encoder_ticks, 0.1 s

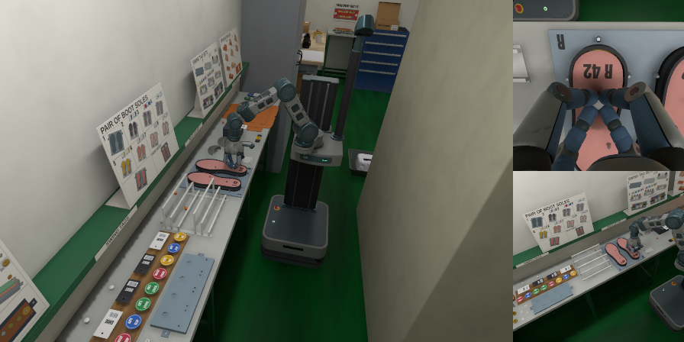R joints 14 50 25 104 0 51 -20, 390 -390 901, -1 0 -100, 71 -70 0, 9, tips 0 -14 156, 14 0 156, 0 15 157, -14 0 156. Torso joints 579. Base. Camera 1790 -31 1855, -81 -14 -56, -20 98 5
2209,2613,2330,3230,2053,2633,1825,9,0,-14,156,14,0,156,0,15,157,-14,0,156,579,0,0,2048

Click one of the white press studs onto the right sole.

2209,2614,2334,3232,2053,2627,1825,0,0,2,146,-11,-2,140,0,-13,139,11,-2,140,579,0,0,2048
